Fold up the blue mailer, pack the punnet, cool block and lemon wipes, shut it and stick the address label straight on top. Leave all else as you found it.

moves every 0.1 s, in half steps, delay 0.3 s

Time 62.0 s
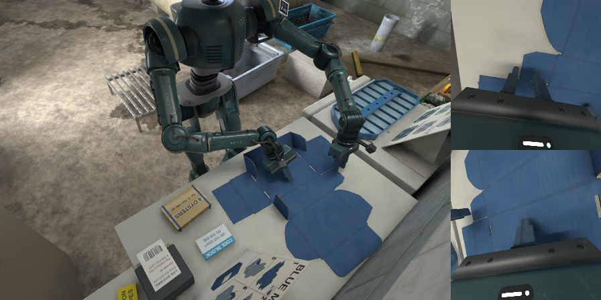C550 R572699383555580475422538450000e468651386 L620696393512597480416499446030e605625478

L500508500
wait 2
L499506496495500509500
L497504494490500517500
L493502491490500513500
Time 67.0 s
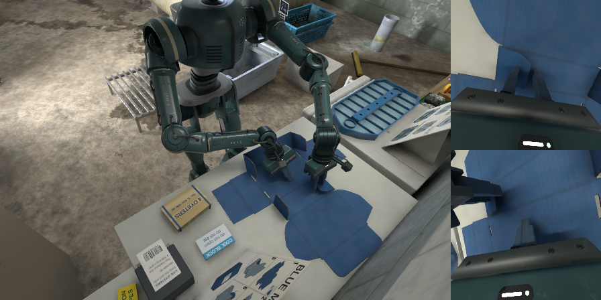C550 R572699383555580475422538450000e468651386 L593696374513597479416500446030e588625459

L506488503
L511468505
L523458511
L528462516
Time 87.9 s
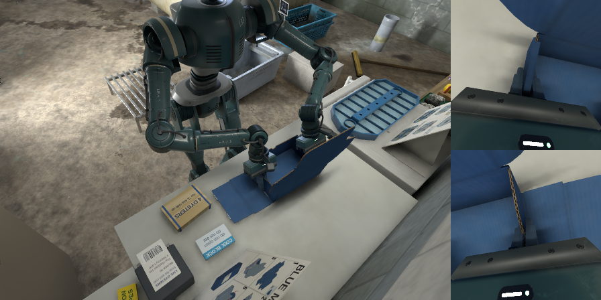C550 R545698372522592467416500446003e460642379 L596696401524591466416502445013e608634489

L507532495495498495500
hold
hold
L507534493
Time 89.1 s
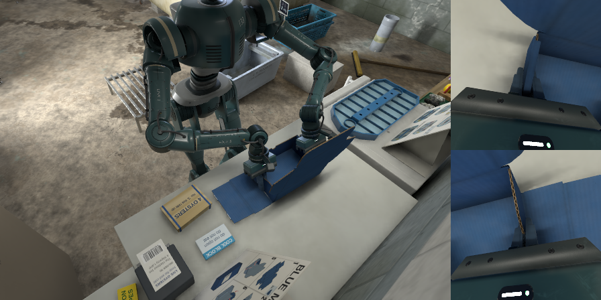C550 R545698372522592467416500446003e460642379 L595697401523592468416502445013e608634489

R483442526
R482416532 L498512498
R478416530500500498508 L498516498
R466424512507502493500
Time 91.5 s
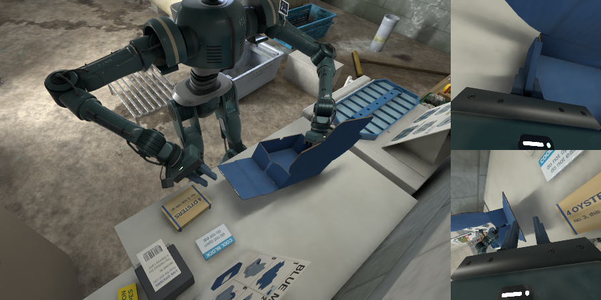C550 R498662355571570496431570482030e395612394 L596696402496586449422465448009e612637503

hold
R502502500
hold
hold
R500500500
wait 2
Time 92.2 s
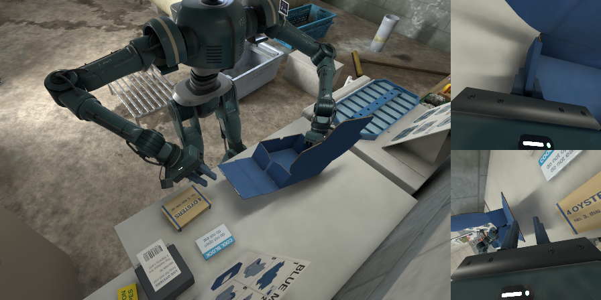C550 R498662355571570496431570482030e395612395 L596696402495586449422465448009e612637503

R511530507507502493515
R522558515516504484500
R526570519519506480500
R528568520517506480514
R535554524514504484500
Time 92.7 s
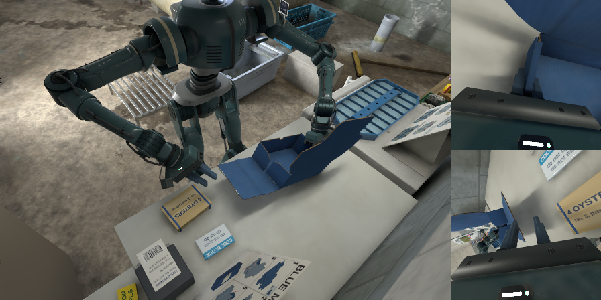C550 R499664356573569496432571484036e395612394 L596696402495586449422465448009e612637503

R541540527510500487500
R545534530507500489500
R547530530507500489506 L498516498494498497500
R547512526510500487500e523532491 L498516498497498492500
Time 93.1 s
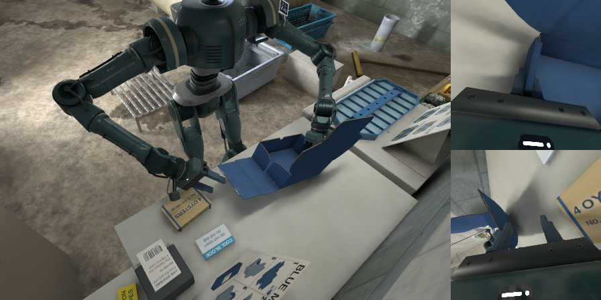C550 R505678361582558502442582496059e398620392 L596696402496586449422465448009e612637503

R550492522510500483500e521532494 L496516498502498486500
R550486518510500483500e520540498 L496516498504498484500
R550492518512500483504e522552505 L496516498504498484500
R552504520512498485500e527562509 L497516496504500482500
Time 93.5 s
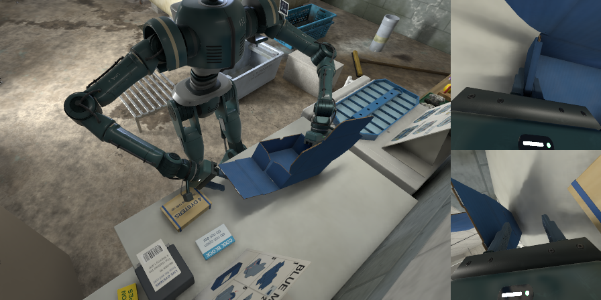C550 R515683367587550505450587501064e403628391 L596696402497586450422467448009e612636502

R550514516508500487500e531564512 L497516496504502480500
R547516508505500489500e533558510 L497516496507500479500
R548516502505500493500e537550507 L497516496507502479500
R550514500e540540501 L497516496507504479500
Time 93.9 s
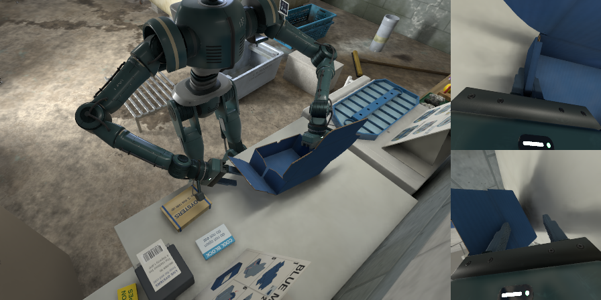C550 R525681371592538510461592509068e408638391 L596696401506590456419479445009e611636498

R544510499500502498500e537526496 L498516498509502477500
R528508499e523512495 L498516498504502482500
hold
R500502498
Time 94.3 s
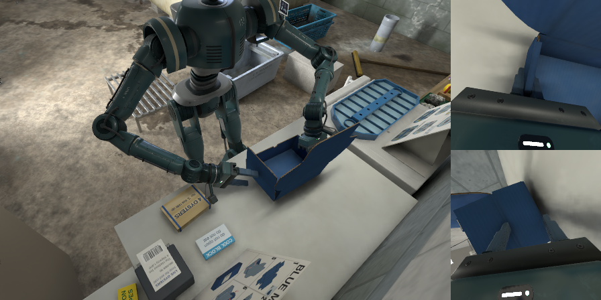C550 R535684373594532511467594512068e415650393 L595696401518591464418494444009e609635492

R500502498
hold
hold
R519486496497498506500
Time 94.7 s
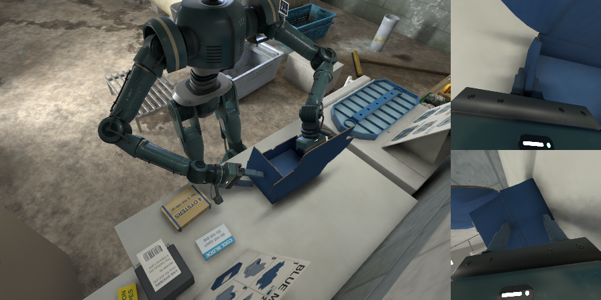C550 R538685372595531510468594512068e418651393 L595696401523592467417501444009e608634489

R535472494495496511509
R539474497487498521500
R530488502482498528500
R522494501480500530500
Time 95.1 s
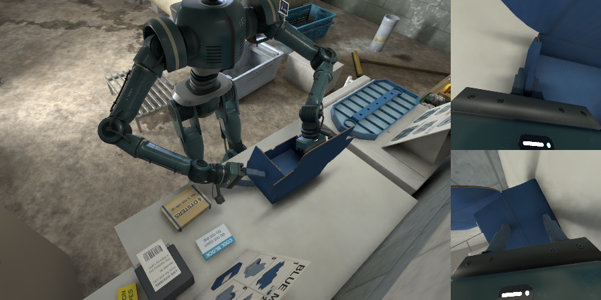C550 R540683372594533510466593511070e419650391 L595696401523592467417501444009e608634489

R516504502480500532495
R516508502480498530500e537470476
R516510500478496530500 L500516500
R518512498477494527500
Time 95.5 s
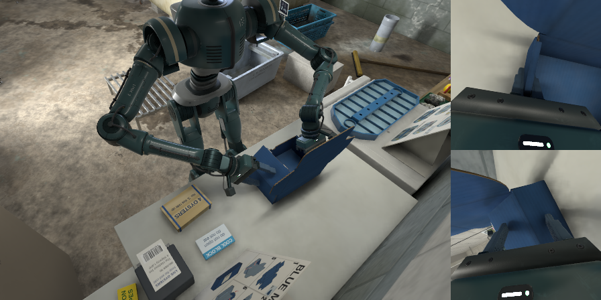C550 R546680372586551506449586499077e426637381 L595696401523592467417501444009e608634489

R516512498475492525500
R516514498475490523500
R515514496475488523487
R515514494475488525500
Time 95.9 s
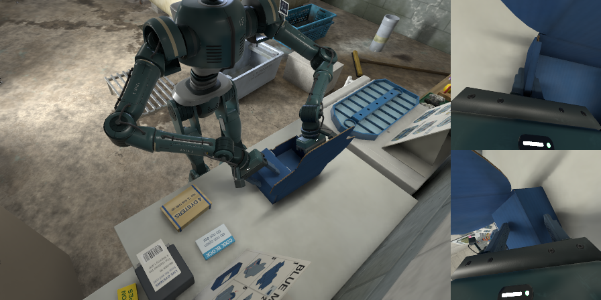C550 R548681372573568498432572484072e433633377 L595696401523592467418501443009e608634489

R513514494475488525500
R515512496477488523500
R513514494477486523500
R509516493477486523500
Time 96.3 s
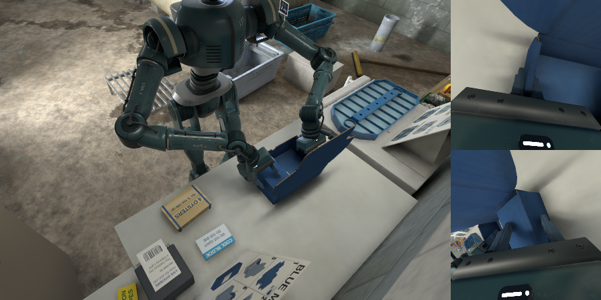C550 R550684371560579490423554467060e442631375 L596696401524592468418501443009e608634489

R507518491477488525493
R503522490476492529500
R499528492476494531488
R497536494478496532500
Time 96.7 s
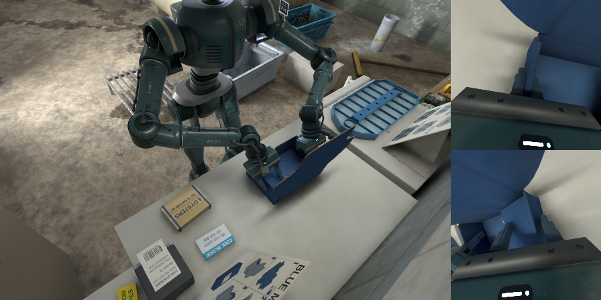C550 R552686370547586481419533452059e451629373 L595696401524592468418501443009e608634489

R497538496482498528490
R489524491487500521463
R487510492495500509500
R487506494497500506500
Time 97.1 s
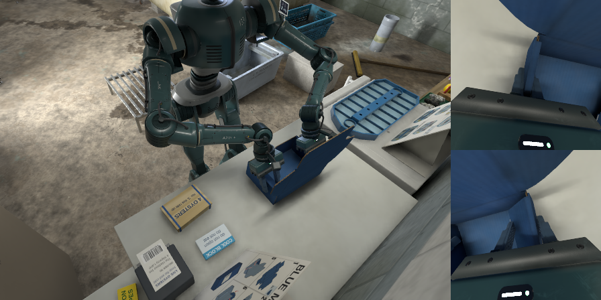C550 R551691369528590467417506445043e462628374 L595696401523592467418501443009e608634489

R485506494497500508490
R487506492497502510490
R491508493497502510490
R493506493497502510490
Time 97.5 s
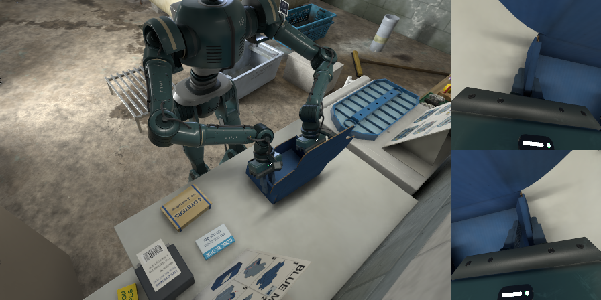C550 R549692367524590464417499444022e464627374 L595696401523592467417500444009e608634489

R493508493497502510490
R493506493497504510491
R493508493497504510491
R495508495495502509492
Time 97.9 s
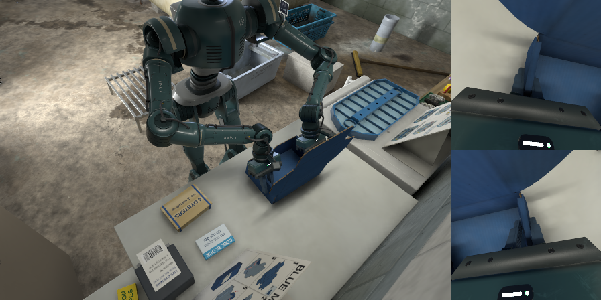C550 R548692367524590464417499444018e463627374 L595696401523592467417501444009e608634489

R495508495495502509492
R497508496497502510493
R497508496497502510493
R500508498497502510495
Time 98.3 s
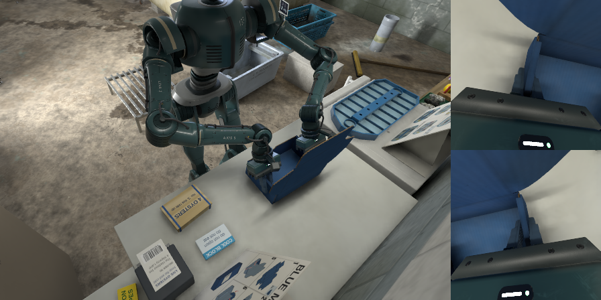C550 R548692367524590464417499444014e463627374 L595696401523592467417501444009e608634489

R500508498497504508495
R500508498497504508495
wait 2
R500516498497502506500
R500522498
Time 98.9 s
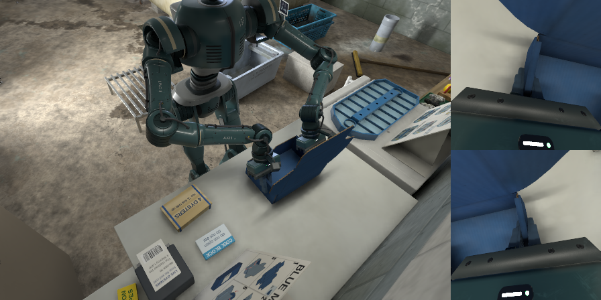C550 R547692367523590463417498444010e463627374 L595696401523592467417501444009e608634489

R500530498497502506500
R500538498498502504500
R500546498
R500554498498502504500
R500560498500502504500
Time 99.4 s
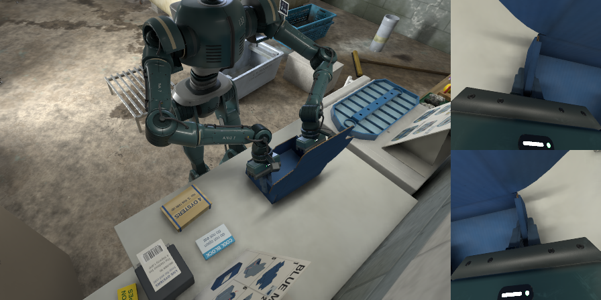C550 R547692367524590464417499444009e463627374 L595696401523592467417501444009e608634489

R498564500501500506510
R498560500501500506503
hold
R501536494
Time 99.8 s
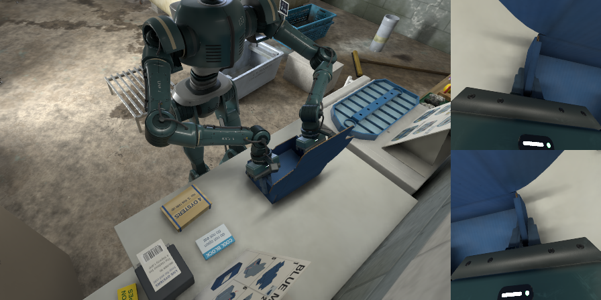C550 R548694366525589463417500444010e462628374 L595696401523592467417501444009e608634489

R501536492
hold
hold
R503518494496502498517e502500500 L500508498498500498521
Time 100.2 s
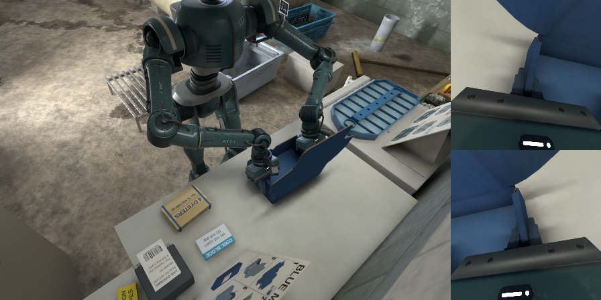C550 R547697367523592467418499443013e463630375 L595696401523592467417501444009e608634489

R502502498498500500500 L500502498500500500500
R502498498496500498500 L500500498
R500494500 L500494500
R493466511 L493466511
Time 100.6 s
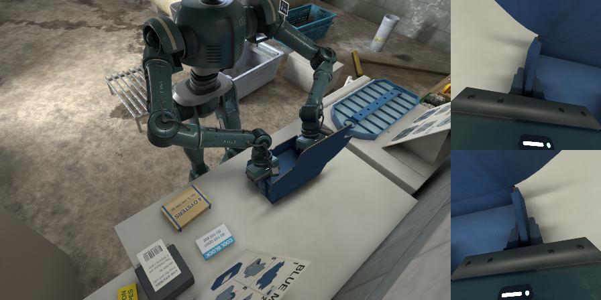C550 R547697368521592468418500443020e464629374 L595696401523592468417501444017e608634489

R483434522 L483434522
R478416530 L478418528
R472418529502504500540 L480422530500496502496
R448434510510526499540 L487432537501482512500
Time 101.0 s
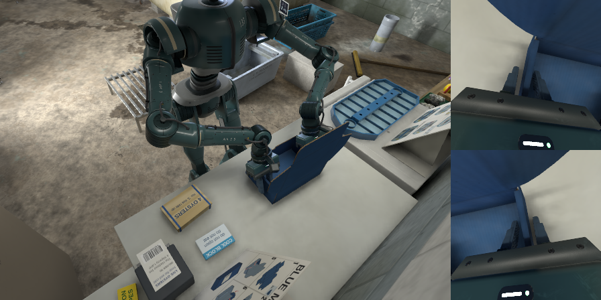C550 R546692369522592467418499443030e462627374 L594691402523592467417501444030e609633490

R421454488516550498540 L497442544503466525500e515474524
R401478470522568499540 L503460545504456531500
R392494461525578497540 L507474541506450535500
R390500456527580497540 L509484541506448537500
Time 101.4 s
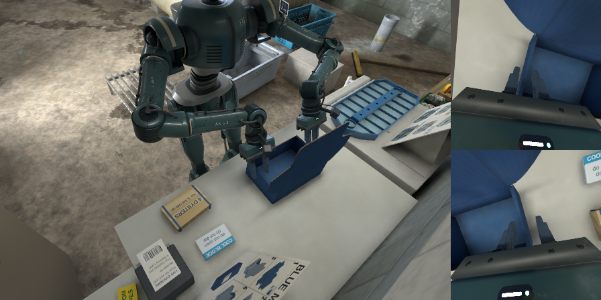C550 R537676373519593468411502454046e456620372 L591675410521593469422496437026e612627494

R388500456527582497540 L511486542506448537500
R390500456527582497533e417488518 L509484539506448535500
R392502459525580497500e419484522 L510484537506448535500
R394502457525574497500 L510484537506448537500
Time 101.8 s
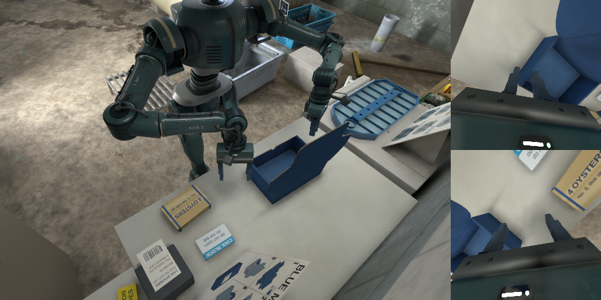C550 R514674364506598479401508509082e439619372 L592669419506597478453483413026e615625501

R398508459520564498500 L510484537506448537500
R408520465514542500500 L510482537506450535500
R421530470506520501500 L510482535506450535500
R454522482 L510482535504448535500
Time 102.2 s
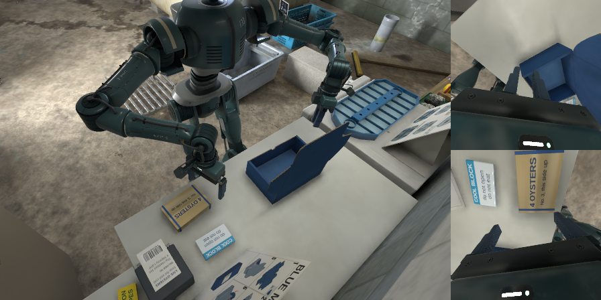C550 R491674355501600496422503563110e421616377 L594665427487597480495480402026e617625510

L512480534504448535500e501486559
R500502500 L512480534506450537500e499486560
L510482531504452533500
L506490519504470521500
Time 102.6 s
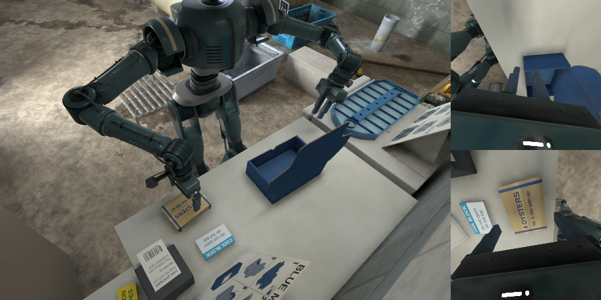C550 R478679350500600500432500573110e411616382 L596661435471592476537487408026e617625521

R500500500
L500500500
hold
hold
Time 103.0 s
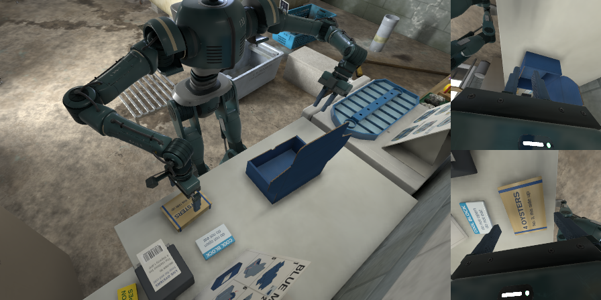C550 R478679350500600500432500573110e411616382 L598658440461587469562500422026e616622532

hold
L500500500
R500498500 L500500502
hold
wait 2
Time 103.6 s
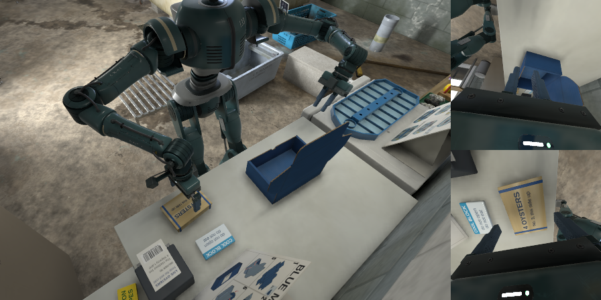C550 R478679350500600500432500573110e411616382 L598658440461587469562500421026e616622532

R498524500
R498546500 L500500500
R498556500
R498552498
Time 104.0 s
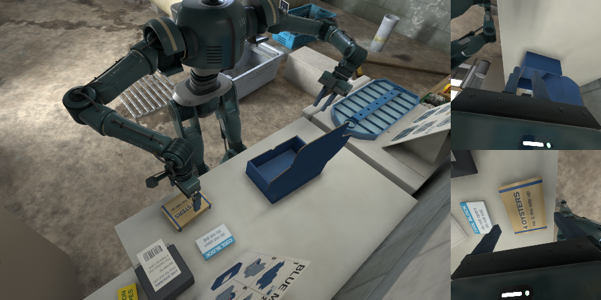C550 R478679350500600500432500573110e411616382 L598658441461587469562500421026e616622532

R500542498
R500532500
R500526500
R500528500
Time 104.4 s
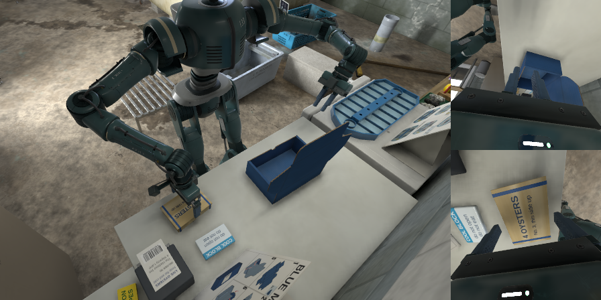C550 R477690350500600500432500573110e412619382 L598658441461587469562500421026e616622532

R500528500
R500524500
R498514500
R500506500
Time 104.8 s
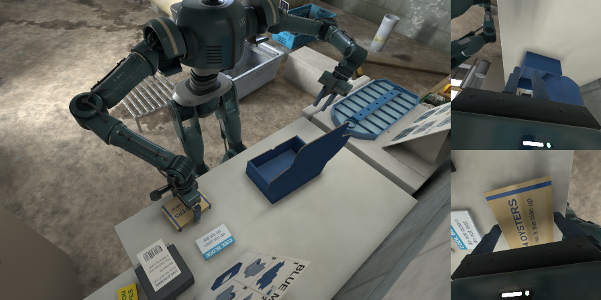C550 R477696350500600500432500573110e413621382 L598658441461587469562500421026e616622532

hold
R500500500500500500497
hold
hold
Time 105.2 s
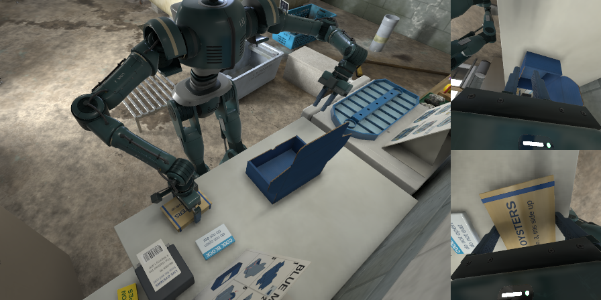C550 R477699350500600500432500573110e413622382 L598658441461587469562500421026e616622532

R500500500500502500497
hold
R500500500500500500497
hold
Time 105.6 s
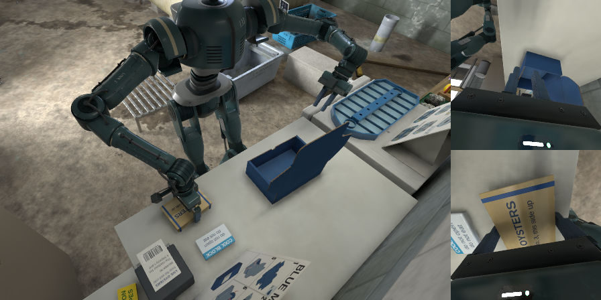C550 R477699350500600500432500573104e413622382 L598658441461587469562500421026e616622532

R500500500500500500497
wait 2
R500496500
R500476500
R500454500
R500462500
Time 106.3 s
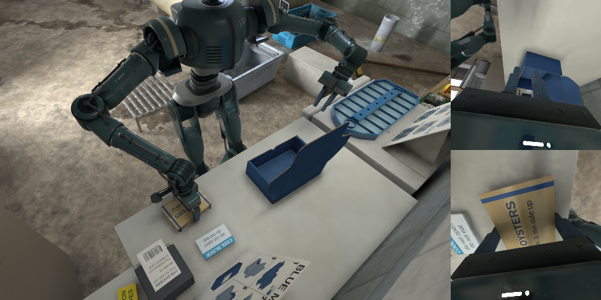C550 R477699350500600500432500574102e413622382 L598658441461587469562500421026e616622532

R502484500
hold
hold
R500456500e496480500
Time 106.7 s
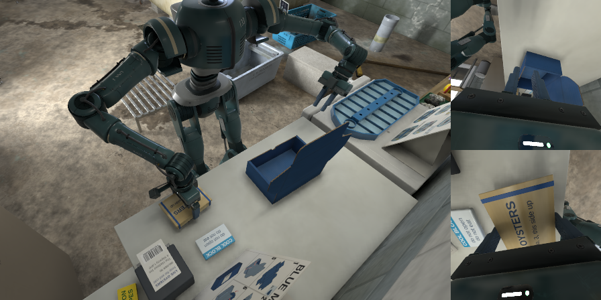C550 R477693350500600500432500574102e412620382 L598658441461587469562500421026e616622532

R504416502
R517402508
R536416519
R565450530500502500500
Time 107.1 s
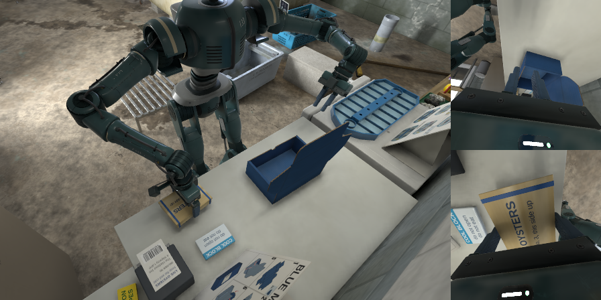C550 R477687349500600500432500574102e412619382 L598658441461587469562500421026e616622532

R588482541500506500500
R599498548500506500500
R599502548500504500500e578512471
R601502549500504500500e584508474
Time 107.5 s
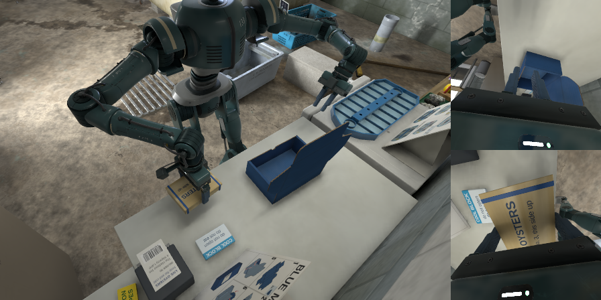C550 R487673355500600500433500575102e415615380 L598658441461587469562500421026e616622532

R599502548500506500500e591510479
R599502548e592512485
R597502548500504500500e594510491
R597502548500506500500e597510498
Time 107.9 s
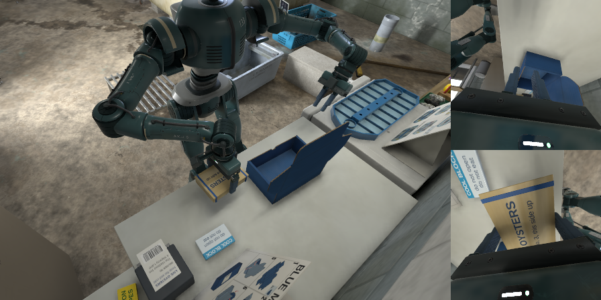C550 R509673365500600500436500577102e432618374 L598658441461587469562500421026e616622532

R597502548e598508504
R599502548500504498500e598504510
R599500546498506498500
R599500546498506498500
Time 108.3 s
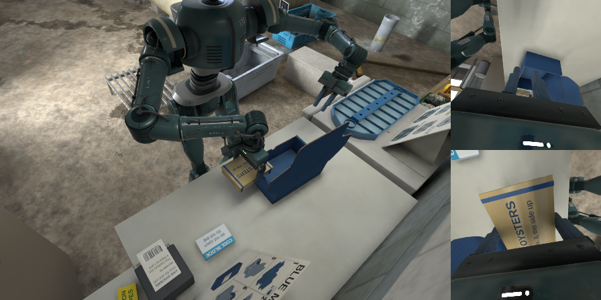C550 R530674375499600500440499580102e453621372 L598658441461587469562500421026e616622532

R599502548500504500500
R599502548500504500500 L500500500
R591500545498504498500
R555498527
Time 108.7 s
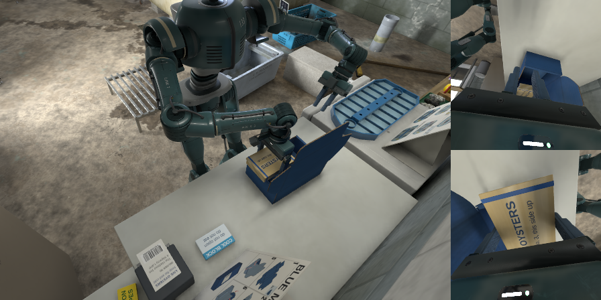C550 R551675386500600500443500582102e474622375 L598658441461587469562500421026e616622532

R519498508
hold
hold
hold
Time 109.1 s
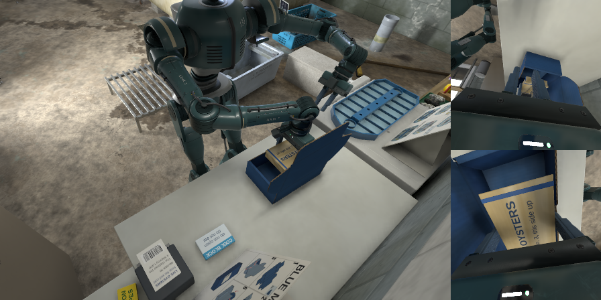C550 R567676394500600500445500583102e492622384 L598658441461587469562500421026e616622532

hold
R505522493
R508546487
R505560491
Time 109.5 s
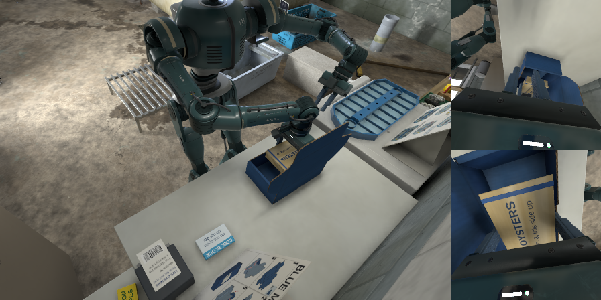C550 R567676393500600500444500583102e492622384 L598658441461587469562500421026e616622532

R502562496e505522509
R500562500
R500558500
R500542500
